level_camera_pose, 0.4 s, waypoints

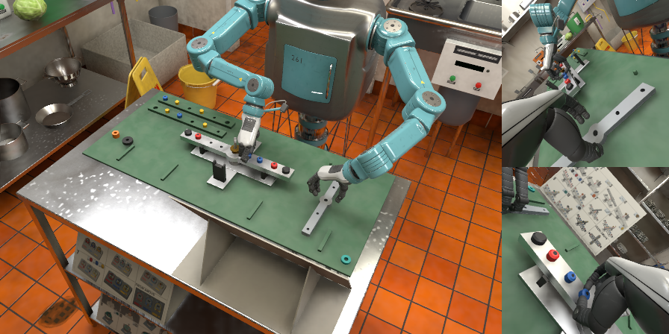R 2 919 988, -4 100 2, -37 0 -93, 5, tips 18 32 107, 18 60 108, 6 45 63. L 236 931 847, 0 100 0, 86 0 -51, 50, tips 15 -14 125, 21 -79 126, 4 -79 126. Base. Camera 978, 1 70 72, 100 -1 0
R501730497496600502463500407005t500500500i500500500m500500500 L559733462500600500586500449050t500500500i500500500m500500500 B500500500

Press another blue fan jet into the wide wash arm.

R501730497496600502463501407004t500499500i500501500 Li501500500
